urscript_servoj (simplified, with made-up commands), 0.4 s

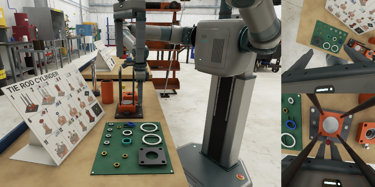R joints 97 32 -111 117 -92 72 -65, 516 -125 64, 0 0 -100, -50 -86 0, 19. L joints 114 18 -101 64 -69 97 -135, 717 125 346, 0 0 -100, 0 -100 0, 128. Torso joints 641. Base. Camera 1016 679 430, -50 -80 -33, -85 53 1
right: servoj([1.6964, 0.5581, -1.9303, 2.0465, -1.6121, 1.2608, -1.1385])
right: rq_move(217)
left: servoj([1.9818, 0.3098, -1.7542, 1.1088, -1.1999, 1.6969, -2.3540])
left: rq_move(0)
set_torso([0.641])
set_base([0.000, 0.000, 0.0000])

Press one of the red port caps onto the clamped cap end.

right: servoj([1.6626, 0.5549, -1.9447, 2.0344, -1.6511, 1.2434, -1.1360])
right: rq_move(255)
left: servoj([1.9806, 0.3080, -1.7546, 1.1044, -1.2001, 1.6975, -2.3566])
set_base([0.000, 0.000, 0.0001])
